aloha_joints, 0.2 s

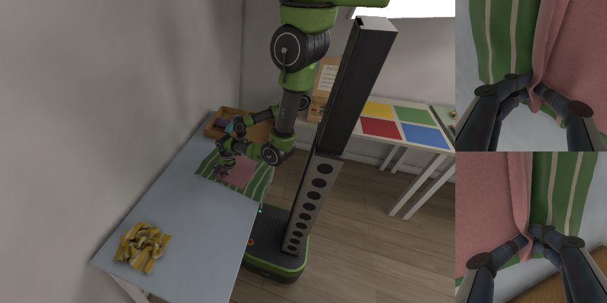R joints -24 -9 80 5 -81 23, 385 -106 829, 47 -1 -88, 88 -1 47, 0, tips 0 -11 145, 12 4 147, -12 6 147. L joints -27 -5 76 5 -82 26, 399 80 828, 46 0 -89, -89 0 -46, 0, tips 0 10 146, 12 -7 147, -12 -6 148. Torso joints 844. Base. Camera 38 882 1760, 27 -70 -66, -94 -35 0
[-0.472, -0.096, 1.325, 0.093, -1.425, 0.448, 0.00, 0.000, 0.010, 0.146, 0.012, -0.007, 0.147, -0.012, -0.006, 0.148, -0.418, -0.161, 1.389, 0.085, -1.420, 0.406, 0.00, 0.000, -0.011, 0.145, 0.012, 0.004, 0.147, -0.012, 0.006, 0.147, 0.844, 0.000, 0.000, 0.000]

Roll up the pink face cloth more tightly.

[-0.556, -0.195, 1.381, 0.005, -1.203, 0.545, 0.00, 0.000, -0.008, 0.137, 0.012, 0.007, 0.141, -0.012, 0.011, 0.140, -0.503, -0.260, 1.435, 0.004, -1.186, 0.511, 0.00, 0.000, 0.004, 0.138, 0.012, -0.011, 0.140, -0.012, -0.008, 0.141, 0.844, 0.000, 0.000, 0.000]
